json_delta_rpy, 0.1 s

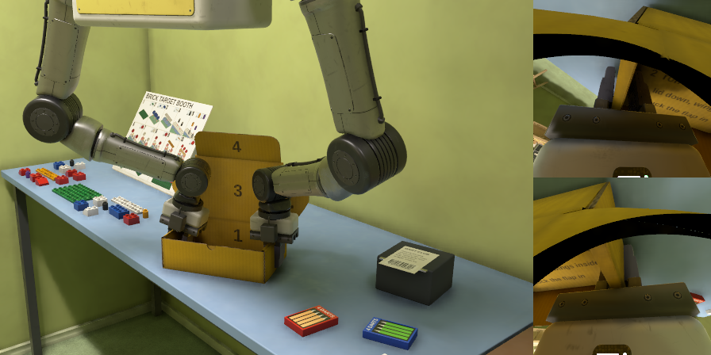R 249 -47 24, 0 -2 -100, 28 -96 2, 9. L 183 177 26, -7 24 -97, 27 -93 -25, 22. Base. Camera -772 -730 556, 79 55 -27, 57 -82 1

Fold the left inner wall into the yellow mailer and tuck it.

{"right": {"grip": 0.07}, "left": {"position": {"x": 0.1, "y": 0.1, "z": -1.7}, "grip": 0.20}}
